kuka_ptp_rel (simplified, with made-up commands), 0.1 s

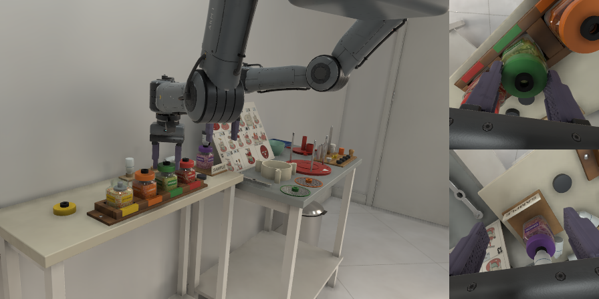R joints 30 -9 -15 57 0 -88 18, 575 -75 963, 0 0 -100, 0 100 0, 94. L joints 8 -1 -4 81 -28 -89 3, 471 179 917, 1 0 -100, 49 87 0, 53. Torso joints 646. Base. Camera -434 572 1220, 81 -53 -24, -53 -84 7

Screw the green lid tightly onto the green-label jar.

L: PTP_REL {A1 0.57, A2 0.22, A3 0.47, A4 -0.70, A5 -4.67, A6 0.23, A7 -5.67}
L: GRIP(43.3)
